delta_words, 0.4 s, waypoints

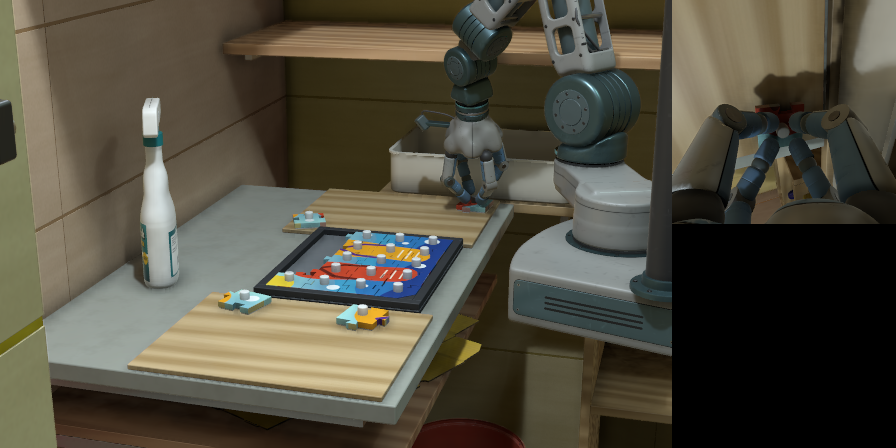R 250 573 2004, 8 97 24, 92 -17 35, 23, tips 0 -21 157, 21 0 158, 0 21 158, -21 0 157. Base. Camera 614, 0 30 95, 100 2 0

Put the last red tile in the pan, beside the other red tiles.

R right 1 down 2 tipaway 0 close 11t500504500i493500500m500493500r505500501
